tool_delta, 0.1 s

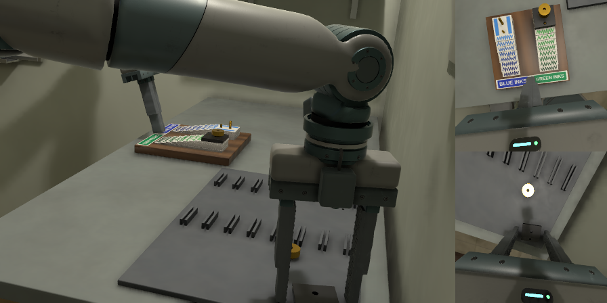R 120 316 495, 0 100 0, 100 0 -4, 68. L -142 303 1119, 28 96 -7, -26 0 -97, 0. Base. Camera 338, 2 30 95, 100 -6 0

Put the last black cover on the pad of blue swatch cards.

R500500500500500500464 L500500502500500500500 B500500500
